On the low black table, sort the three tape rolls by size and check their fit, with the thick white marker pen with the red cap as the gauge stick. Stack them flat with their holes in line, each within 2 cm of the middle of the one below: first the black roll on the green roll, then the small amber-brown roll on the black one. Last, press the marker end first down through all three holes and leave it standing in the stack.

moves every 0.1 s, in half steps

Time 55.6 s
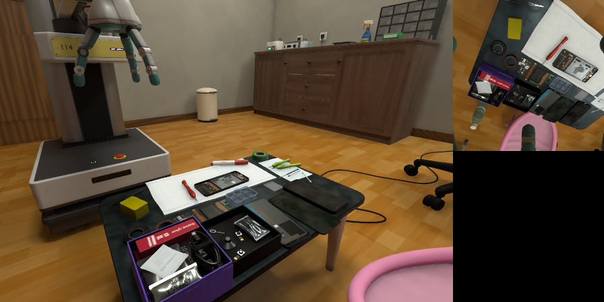C521 R447505373499600500581500558142t500418647i571541647m429541647e431443392

hold
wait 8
R501500498500504500500
R502500491499518494500t500504500i497498500m503498500
R502500484497536488500t500507500i494496500m506497500
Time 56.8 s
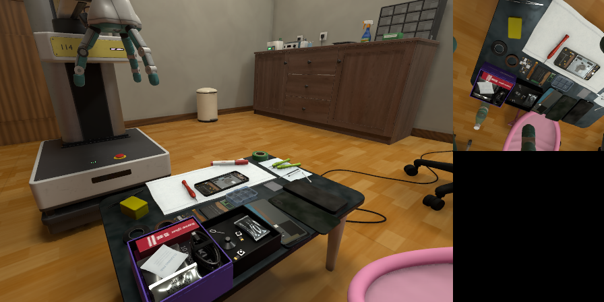C521 R447505373500600500583500556142t500418647i571541647m429541647e431443391

R501498476498550483500t500510500i491495500m509495500
R503496470499558482500t500510500i491495500m509495500
R506496469502562481500t500509500i491495500m509495500
R505494471505562481500t500507500i491495500m509495500
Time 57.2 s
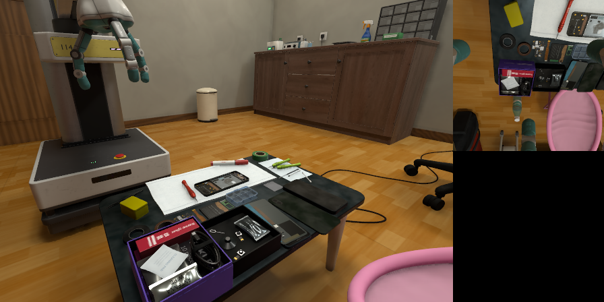C521 R448504366513599496598487514121t500432647i559534647m441534647e425443388

R505494471507562480500t500505500i491495500m509495500
R505492471509562479500t500505500i491495500m509495500
R504490468509562479500t500506500i491495500m509494500
R503490470511560478500t500507500i491495500m509494500
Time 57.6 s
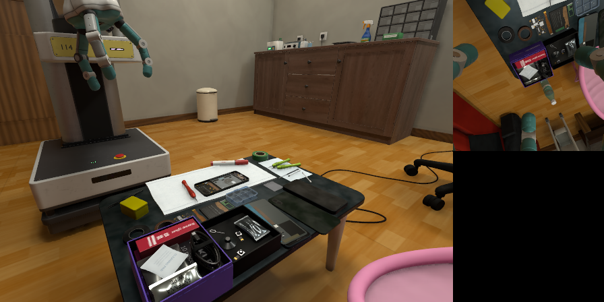C521 R449503361524597494593475473103t500437647i550529647m450529647e420443384

R505490471514560478500t500508500i490494500m510494500
R506488469515560477500t500508500i490494497m510495497
R506486469517558478500t500508500i490494493m510494493
R505486471518558476500t500508499i490494489m510494489
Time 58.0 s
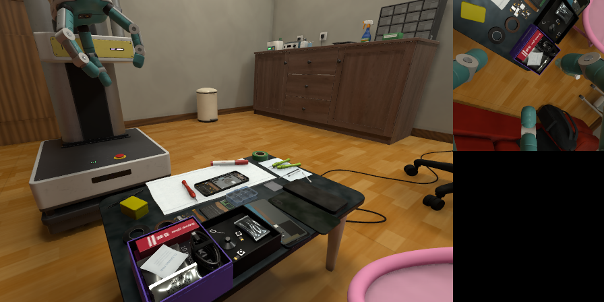C521 R451500353537592490562467429075t500448647i536521644m464521644e415443380

R505484471521558476500t500508499i496498494m504497494
R503484470524556475500t500509495i496498494m504498494
R505484471524552475500t500510492
R505482474523548477500t500507494
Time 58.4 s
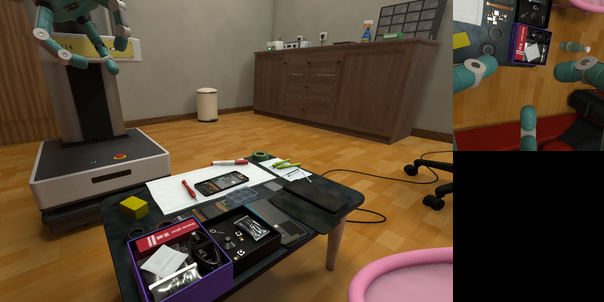C521 R452497346549586487521474406057t500460642i530517636m470517636e411443376

R503484477520540480500t500505494m500500499
R502488481517532485500t500504496m501500500
R501492488510518490500t500503500i495497498m505497498
Rt500499501i501500500m499500500
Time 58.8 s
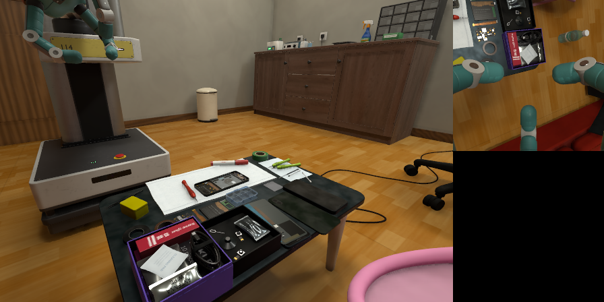C521 R453494342555582485496484401052t500465637i529517635m471517635e408443374

Rt500501498i501500500m499500500
Rt500501497m497502501
hold
R499504502t500500499
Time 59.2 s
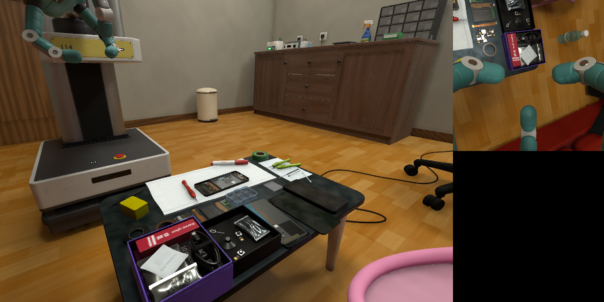C521 R453494342555582485495485401051t500466635i529516634m471517635e408443374

R500512500e500512503
R500520500e502520501
R500528500e502528501
R500536500e500536503
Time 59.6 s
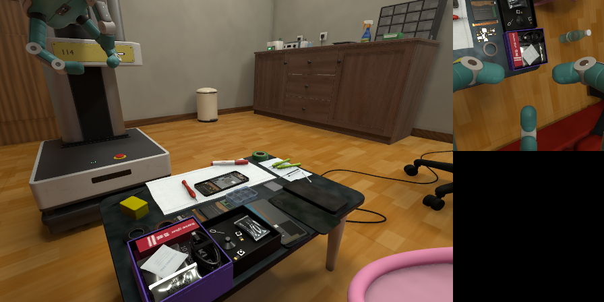C521 R453499342555582485495485401052t500466635i529516634m471517635e408447374

R500544500e502542501
R500550500e504544501
R500558500e508544499
R500556500e506544499
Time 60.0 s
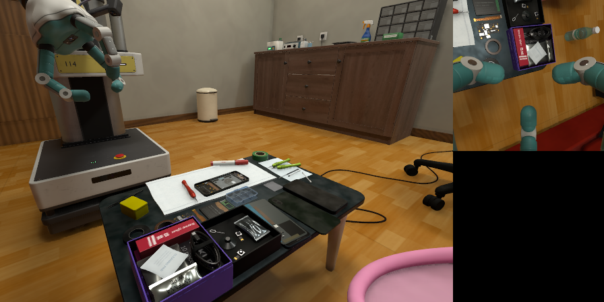C521 R453508342554583485495485401052t500466635i529516634m471517635e409457374

R500552500e503544500
R500554500e502544501
R500552500e502544501
R500552500e502544501
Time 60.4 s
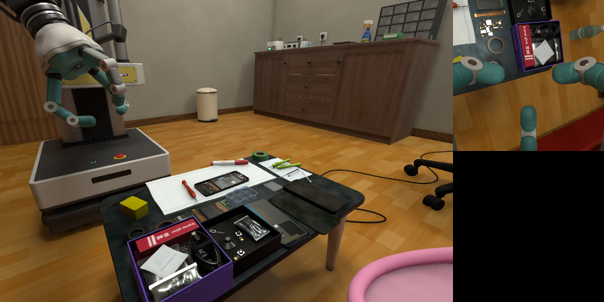C521 R453519342554583485496485401052t500466635i529516634m471517635e409467373

R500550500e500544503
R500552500e502544501
R500552500e502544501
R500552500e502544501
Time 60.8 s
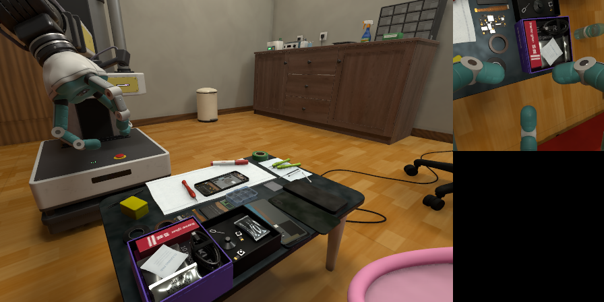C521 R453529342554583485495485401052t500466635i529516634m471517635e409477374

R500552500e502544501
R500552500e502544501
R500552500e502544501
R500552500e502544501
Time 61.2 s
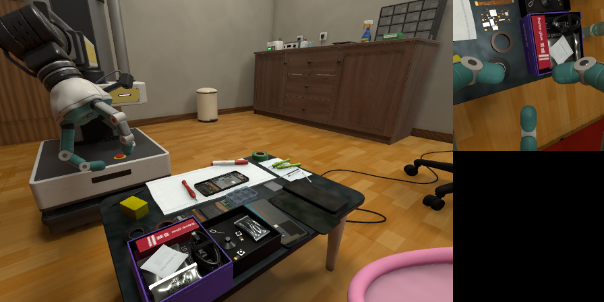C521 R453539342554583485495485401052t500466635i529516634m471517635e409487374

R500554500e502544501
R500552500e502544501
R500552500e502544501
R498552499e502544501
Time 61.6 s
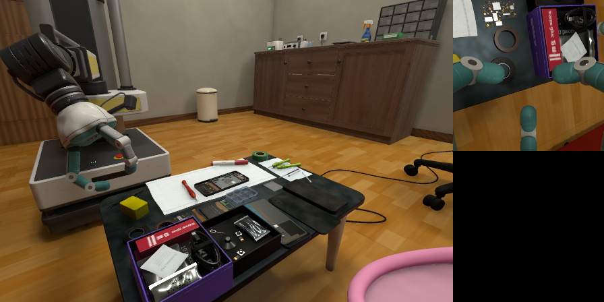C521 R453549342554583485496485401052t500466635i529516634m471517635e409497374

R498552499e502544501
R500552500e502544501
R500552500e502544501
R500552500e502544501
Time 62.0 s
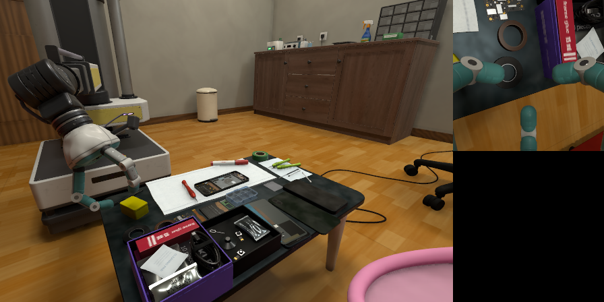C521 R453559342554583485495485401052t500466635i529516634m471517635e409507373

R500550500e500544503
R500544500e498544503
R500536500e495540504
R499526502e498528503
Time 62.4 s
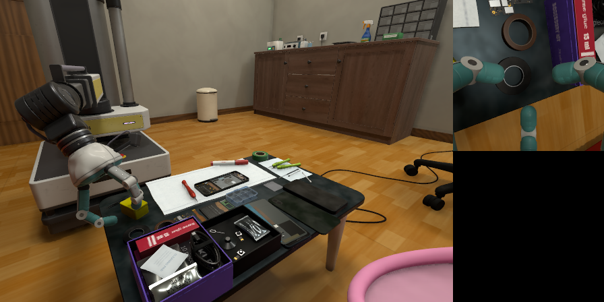C521 R453568342555582485495485401052t500466635i529516634m471517635e408517374

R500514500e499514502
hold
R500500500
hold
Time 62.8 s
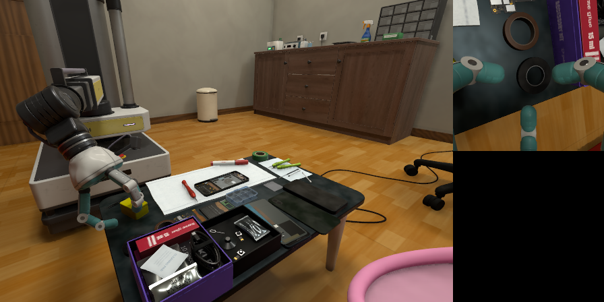C521 R453569342555582485495485401052t500466635i529516634m471517635e408519374

hold
hold
R504506495494490508500
R506512489489480514500
R508514486487472517500
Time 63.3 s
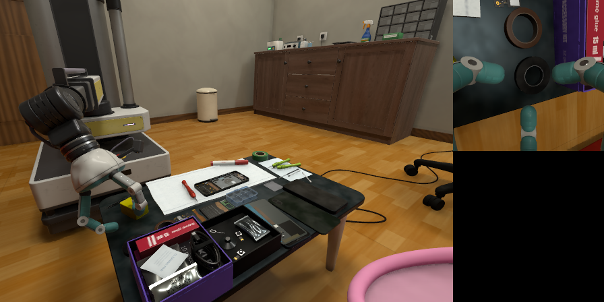C521 R454571341551585486506480402052t500466635i529516634m471517635e410518372

R508514486487470517500
R510514487487468517500
R510514487487468517500
R509514484488468519500
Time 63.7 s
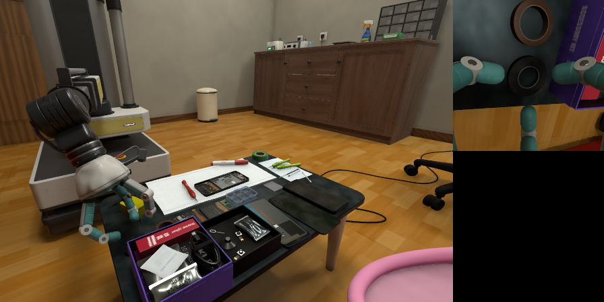C521 R456574338543590488532473409052t500466635i529516634m471517635e417518368

R508514486490470520500
R508516489493472522500
R509518492498476526500
R508520493503482530500
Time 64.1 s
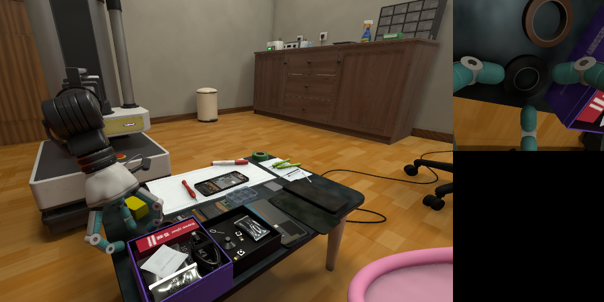C521 R457577336530595491552476418052t500466635i529516634m471517635e425518362

R506518495505486534500
R505512496507486533500
R502506497508488529500
R504504498506492522500
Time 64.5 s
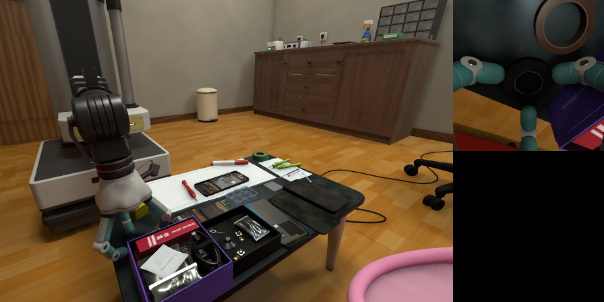C521 R457580335508600498564493424052t500466635i529516634m471517635e438518357

R503502500504494518500
hold
R501500498
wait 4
R500502500
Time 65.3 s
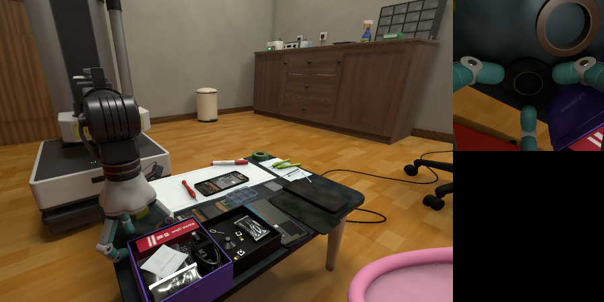C521 R457580335500600500567500425052t500466635i529516634m471517635e443519355

R500506500
R500508500
R500508500
R500508500
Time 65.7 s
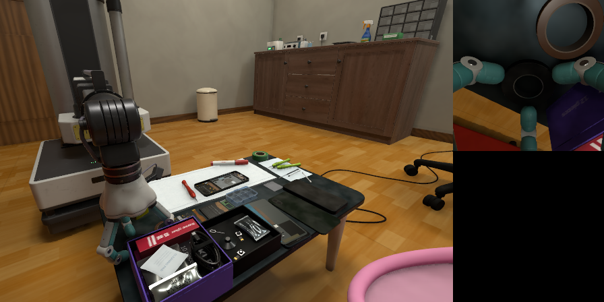C521 R457582335500600500567500425052t500466635i529516634m471517635e443520355

R500508500
R500506500
R500500500
R500498500i500500501m500499501
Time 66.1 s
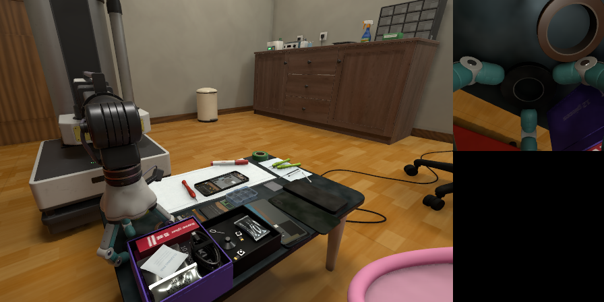C521 R457582335500600500567500425052t500466634i529517634m470518634e443521355

Rt500500501
Rt500499502
hold
Rt500503498i497499498m503498498
Rt500505498i495498498m501499500
Rt500501500i499500500
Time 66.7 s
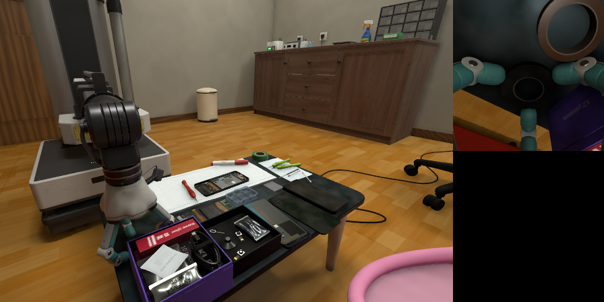C521 R457582335500600500567500425051t500467634i529517634m471517634e443521355

Rt500501500i497498499m504498499
Rt500503499i494496498m507496497
hold
Rt500504499m506497498
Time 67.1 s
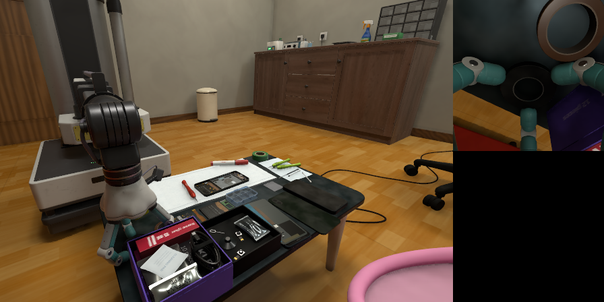C521 R457582335500600500567500425049t500468634i528516634m472516634e443521355

R500496500i495497498
R500486500e500486500
R500474500e500474500
R500466500e500468500
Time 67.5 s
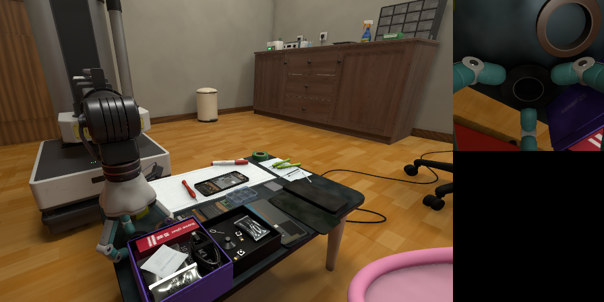C521 R457580335500600500567500425049t500468634i528516634m472517634e443518355

R500472500e500472500
hold
hold
R500500500500500497500
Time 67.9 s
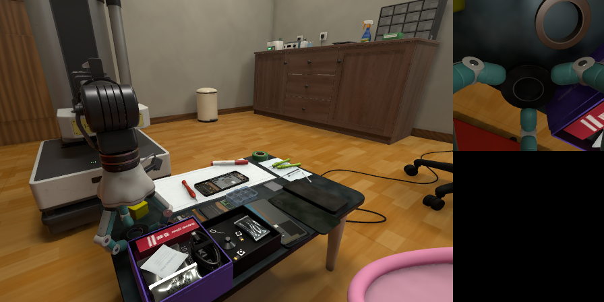C521 R457576335500600500567500425049t500468634i528516634m472517634e443514355

R502498504497500485500
R501494508492500471500
R502488514489502459500
R504476518488502450500
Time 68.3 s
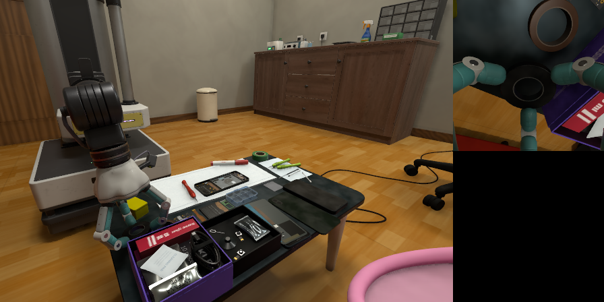C521 R458575337520598495564483425049t500468634i528516634m472517634e433514361

R516466535488504450500
R528460552490506454500
R544462571493506462500
R553470586497508470500
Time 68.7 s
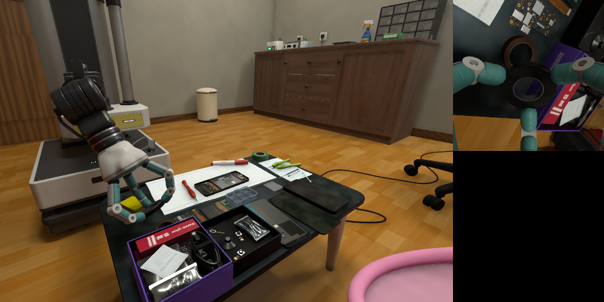C521 R465567347550585487552458425049t500468634i528516634m472517634e421514376

R558482595502508481500
R563492599504508491500
R566496598507508498500
R564498597508508499500
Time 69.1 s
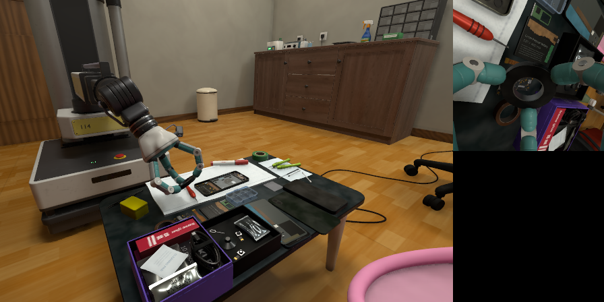C521 R479564368556581485543456421049t500468634i528516634m472517634e428514396

R564500597507508498500t500504498i495498498m505496498
R563502599508508496500
R563500599510508497500
R563500599508506499500
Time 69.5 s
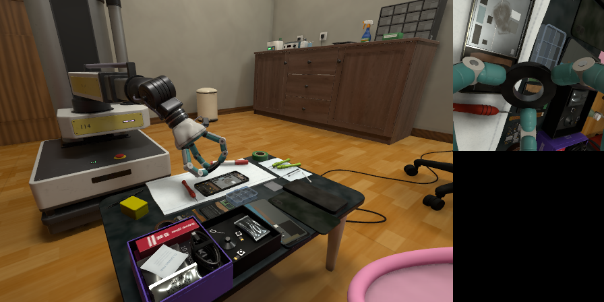C521 R493565390556581486537460416049t500468634i528516634m471516634e439515414

R563500599507506498500
R563498599507508498500
R563500599508508499500
R564500597508508499500
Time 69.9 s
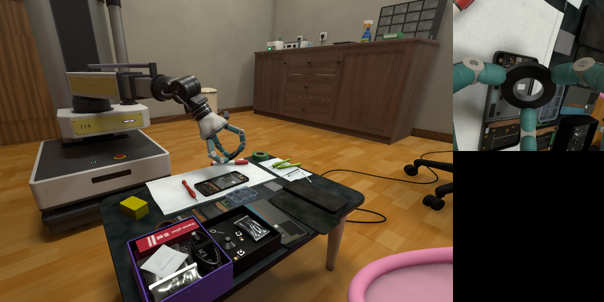C521 R507565411556582487531464412049t500468634i528516634m471516634e451515431

R564500597508508499500
R564500597508506499500
R561498592507506498500
R554498584507506498500
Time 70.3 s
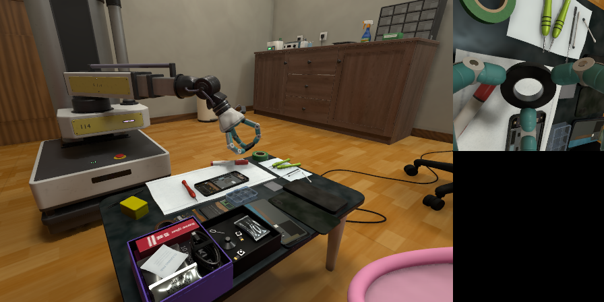C521 R519565430556582488526468409049t500468634i528516634m471516634e463515448

R543500568506506499500
R533500553506504499500
R518500529
R506498509
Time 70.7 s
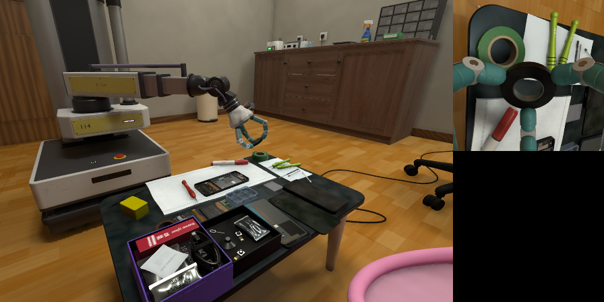C521 R528565443556582488522471407049t500468634i528516634m471516634e469515456

hold
hold
R510516510502500514500
R520530520507500528500
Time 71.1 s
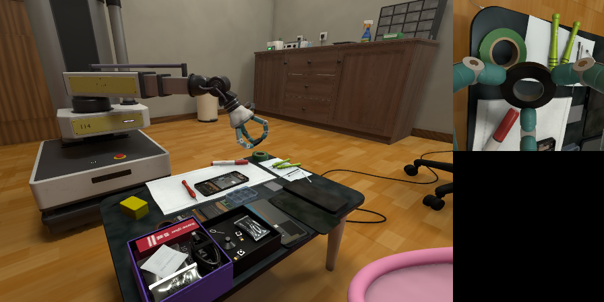C521 R528566444553584489523473407049t500468634i528516634m471516634e472515457

R525534524508500536500
R520532520508500539500
R515530514508500539500
R508524506508500539500
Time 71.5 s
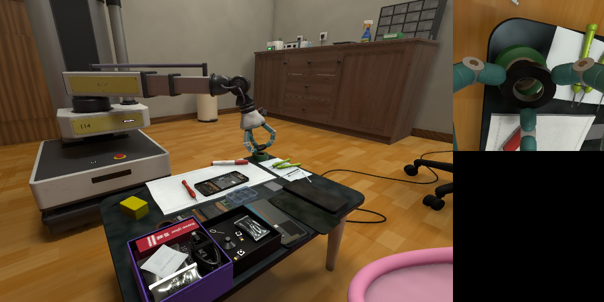C521 R532573449528596494529485405049t500468634i528516634m471516634e490514457

R506516502508500536500
R506510502507500533500
R504506501505500526500
R503502500504500518500
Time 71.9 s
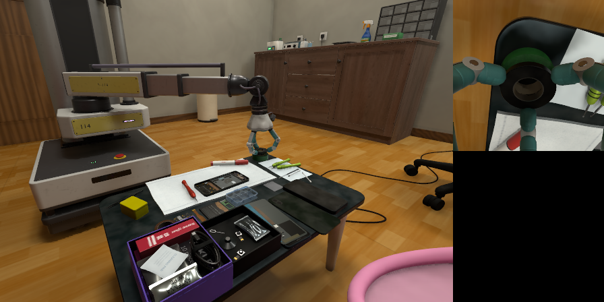C521 R532576449505600499531497405049t500468634i528516634m471516634e505514455

R500500500503500510500
hold
hold
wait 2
R500502500
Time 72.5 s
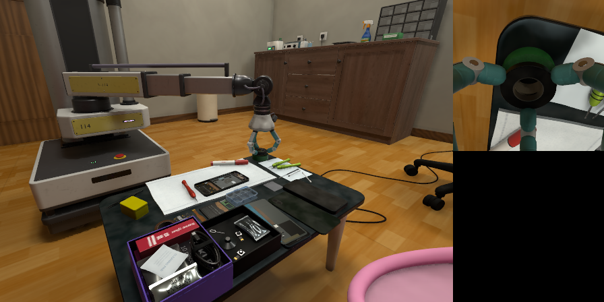C521 R532576449500600500531500405049t500468634i528516634m471516634e508514454

R500504500
R500506500
R500508500
R500508500
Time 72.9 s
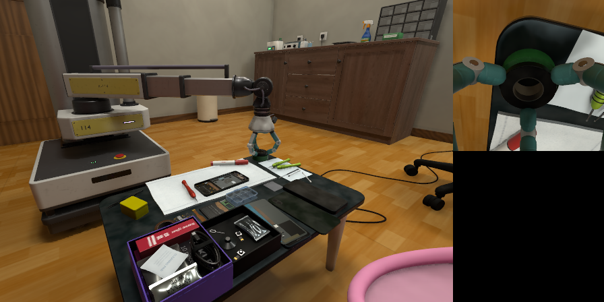C521 R532578450500600500531500405049t500468634i528516634m471516634e508516454

R500508500i496497498m506497498
R500500500
hold
hold
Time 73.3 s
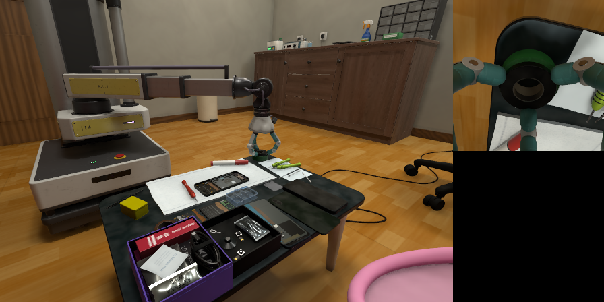C521 R532578449500600500531500405049t500468633i528516633m472516634e508516454

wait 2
Ri496498499m505497499
Rt500502500i498499500m502499500
Rt500500501i500500501m500500501
Rt500499501i500500501m499500501
Ri501500501m499501502
Rt500499502i501501502m499501502
R500500500t500499502
R500492500e498492499
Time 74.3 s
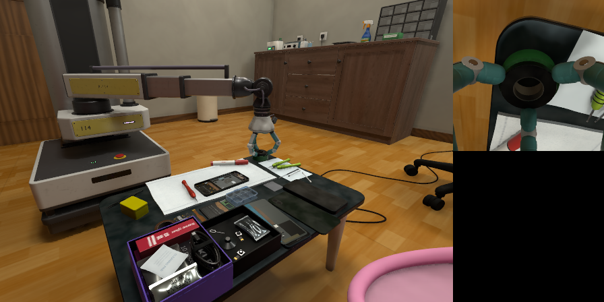C521 R532578450500600500531500405051t500467634i529516635m471517634e508516454

R500482500m498501503e498480499
R500476500t500499500e498476499
R500484500m500500501e498484499
Rt500499500m500500499
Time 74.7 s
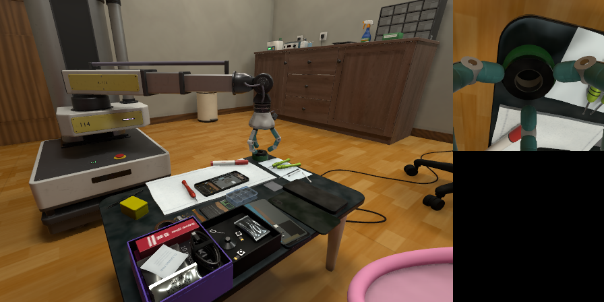C521 R532574450500600500531500405054t500466636i530517636m469518637e508512454

hold
hold
R494498495496502482500t500501499i500500499m500500499
R488492489493506462500i498499499m502499499
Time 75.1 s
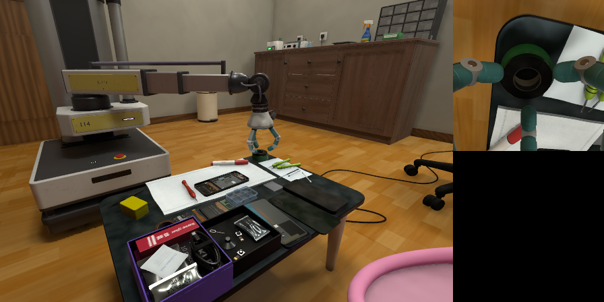C521 R532574449509600498530495405053t500466636i530517636m470518636e505512454

R480480480490510450500t500505498i493497498m507496498
R475468471490516444500t500501499i499500499m502499499
R464462452493524447500t500504499i494497498m506496498
R454460435498532453500t500506498i492495496m509495496
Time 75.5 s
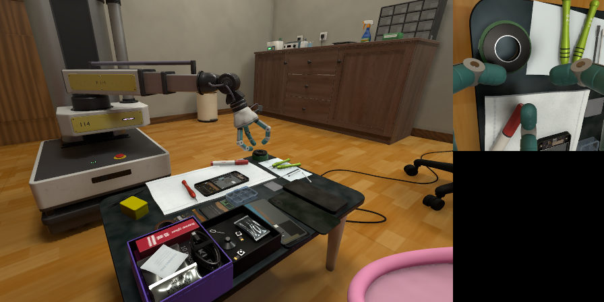C521 R526567440545589488511482402044t500469634i525515634m475515634e478512454

R446466419504540465500t500499501i501500500m499500500
R441478410508544476500t500497500i505503500m495503500
R442490405511544486500
R441496402514544491500
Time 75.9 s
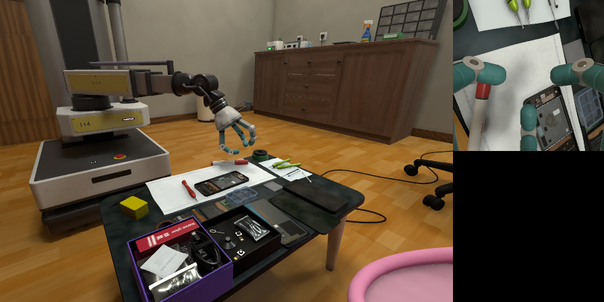C521 R514563420553582478477489403048t500468634i528516633m472516633e460512444

R441498402516544492500t500499500
R440500404516544492500
R440500404515546494500
R441500402515546494500
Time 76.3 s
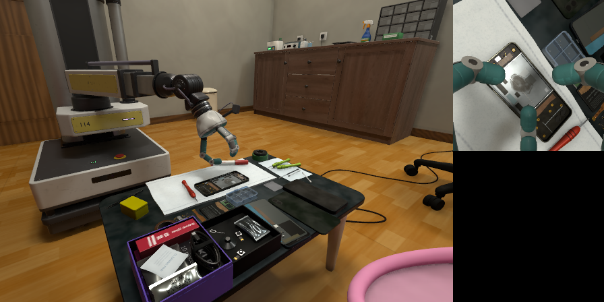C521 R501563399550582471445503416050t500467634i529517633m472517633e450512431

R441500402514544491500
R440500404514544491500
R440500404514546491500
R441498402513546490500
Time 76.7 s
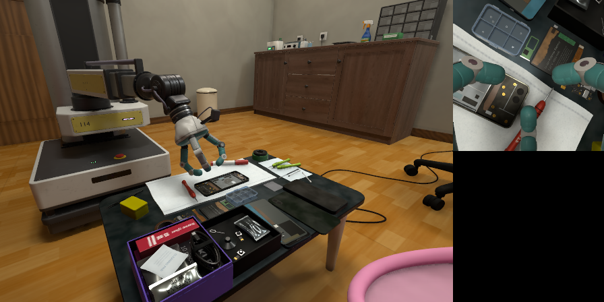C521 R488563377545582464422517440050t500467634i529517633m472517633e442512416

R441500402513544490500
R440500404513544490500
R442500408511542488500
R447500414511540488500
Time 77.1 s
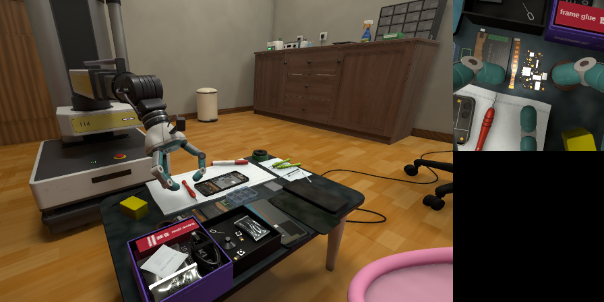C521 R475563357540582459409529470050t500467634i529517633m472517633e435512401

R456500426507534490500
R464500442505528494500
R480500467502516497500
hold
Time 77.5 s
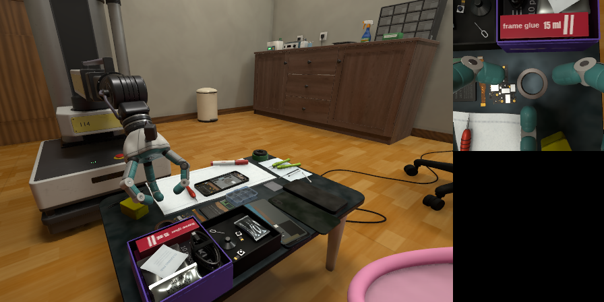C521 R469563346536582456407534487050t500467634i529517633m472517633e431512392

hold
R500500503500500500500
R500502500502500501500
R501514498510500507500
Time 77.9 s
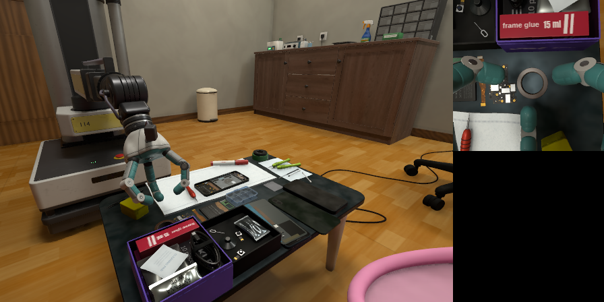C521 R469563346535583457406533487050t500467634i529517633m472517633e431512392

R502528497521500516500
R501534496529500522500
R501534496531500526500
R502528497531500526500
